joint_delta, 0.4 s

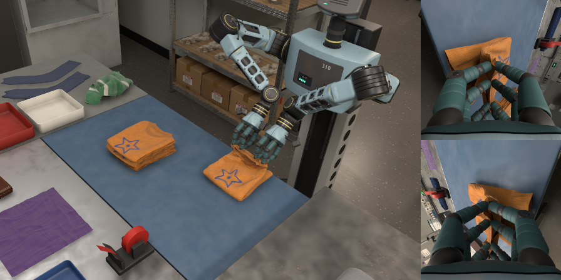R joints 116 22 -129 130 -136 69 123, 459 -67 82, 69 2 -72, -72 1 -69, 0, tips 19 -11 128, 19 4 126, -19 7 128, -19 -8 129. L joints 120 12 -131 126 -131 65 128, 460 40 83, 69 -3 -72, 72 -1 69, 0, tips 18 11 129, 19 -5 127, -19 -7 128, -19 8 129. Torso joints 637. Base. Camera 1422 650 994, -59 -53 -60, -70 71 7

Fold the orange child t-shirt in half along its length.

R484491493504476515520500t500523487i500471479m500468476r500534474 L482489492506471519527499t500475486i500532475m500532476r500466474 B500500500
